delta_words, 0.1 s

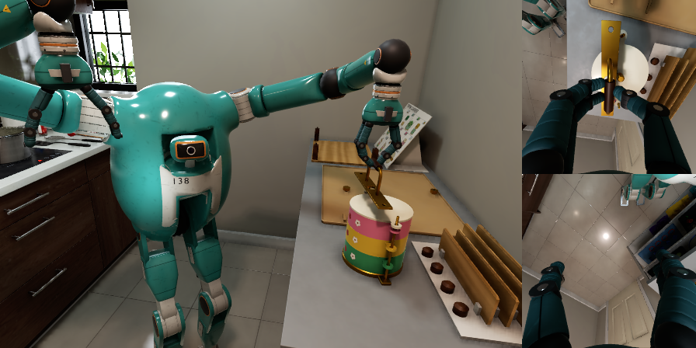R -356 162 608, 0 100 0, 82 0 57, 126, tips 0 -75 146, 12 74 147, -12 74 147. L 283 240 737, 0 100 1, 100 0 -3, 10, tips 0 14 145, 12 -13 146, -12 -12 147. Base. Camera 519, 1 36 93, 100 -3 0

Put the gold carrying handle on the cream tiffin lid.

R away 1 L left 2 down 6 near 12 ccw 2 close 10t500479490i500515493m500516493 B500500500
